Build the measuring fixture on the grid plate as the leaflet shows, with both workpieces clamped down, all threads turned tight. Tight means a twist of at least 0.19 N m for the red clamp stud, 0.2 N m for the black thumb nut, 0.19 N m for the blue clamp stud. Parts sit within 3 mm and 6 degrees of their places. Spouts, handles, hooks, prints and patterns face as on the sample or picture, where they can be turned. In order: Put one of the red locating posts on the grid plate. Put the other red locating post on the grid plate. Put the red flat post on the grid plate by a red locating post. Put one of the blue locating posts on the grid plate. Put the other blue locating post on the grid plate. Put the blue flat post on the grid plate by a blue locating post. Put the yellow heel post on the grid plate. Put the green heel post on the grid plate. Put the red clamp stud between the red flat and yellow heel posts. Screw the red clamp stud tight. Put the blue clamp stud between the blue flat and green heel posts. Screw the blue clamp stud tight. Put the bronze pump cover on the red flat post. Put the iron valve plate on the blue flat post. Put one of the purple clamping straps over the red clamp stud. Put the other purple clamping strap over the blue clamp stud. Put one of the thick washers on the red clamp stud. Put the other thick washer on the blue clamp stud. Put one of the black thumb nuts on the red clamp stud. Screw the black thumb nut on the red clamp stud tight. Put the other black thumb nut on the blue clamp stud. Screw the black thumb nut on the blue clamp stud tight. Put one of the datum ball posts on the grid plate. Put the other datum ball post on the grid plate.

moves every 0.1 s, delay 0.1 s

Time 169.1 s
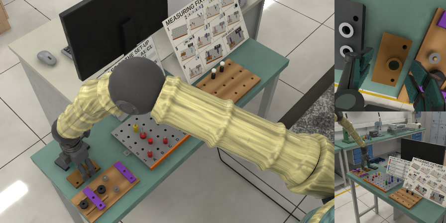C553 R409793412500600500572500431070e474643373

R499500499
R498500498
hold
hold
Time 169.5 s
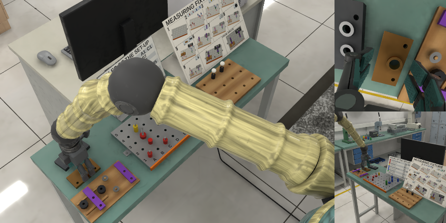C553 R408794412500600500572500431070e474644372

R500500500
hold
R500501500
R500505500
R501510500501499500500
R501511500
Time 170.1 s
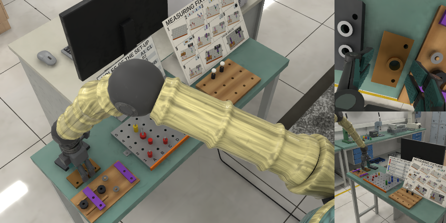C553 R408795412500600500572500431070e473645372

R500510500
R500509500
R500507500
R500504500
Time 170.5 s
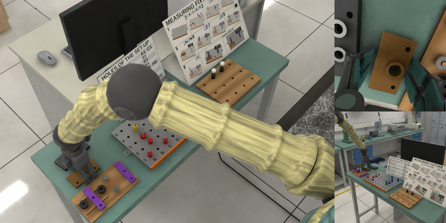C553 R409800412500600500573500432070e472648373

hold
hold
R500499499500500500460
R500500500500500500460
